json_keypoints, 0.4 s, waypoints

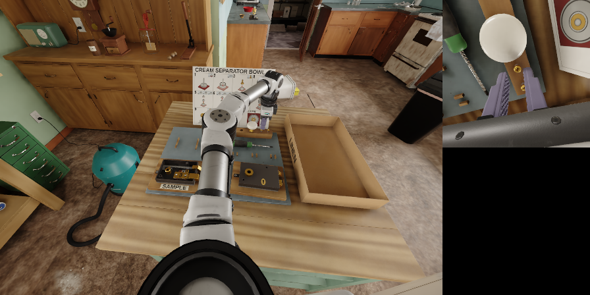R 838 -351 86, 0 0 -100, 93 -38 0, 21. Base. Camera 248 -17 613, 67 -14 -73, -21 -98 0
{"arm": {"points": [837.6, -350.1, 206.1, 818.9, -342.8, 86.1, 856.5, -358.2, 86.1]}, "base": [0.0, 0.0, 0.000]}

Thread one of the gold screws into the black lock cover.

{"arm": {"points": [839.1, -350.4, 190.7, 821.0, -343.3, 70.6, 858.6, -358.8, 70.8]}, "base": [0.1, 0.0, 0.000]}
